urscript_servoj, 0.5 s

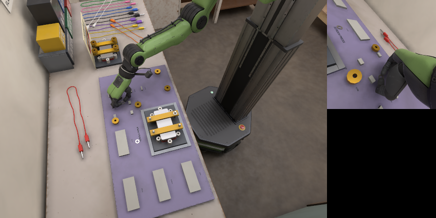R joints 35 -9 53 -51 -12, 666 -48 6, 2 0 -100, 97 25 2, 3, tips 18 33 106, 18 58 108, 6 43 70, -10 40 62. Torso joints 804. Base. Camera 745 434 728, -26 -44 -86, -87 50 1
servoj([0.6031, -0.1523, 0.9289, -0.8833, -0.2039])
rq_move(248)
set_thumb([0.018, 0.033, 0.106])
set_index([0.018, 0.058, 0.108])
set_middle([0.006, 0.043, 0.070])
set_ring([-0.010, 0.040, 0.062])
set_torso([0.804])
set_base([0.000, 0.000, 0.0000])

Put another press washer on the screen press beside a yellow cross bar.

servoj([0.5936, -0.1565, 1.0107, -0.9592, -0.2090])
rq_move(255)
set_thumb([0.017, 0.036, 0.105])
set_index([0.019, 0.055, 0.106])
set_middle([0.006, 0.043, 0.067])
set_ring([-0.010, 0.042, 0.060])
set_base([0.000, 0.000, -0.0004])
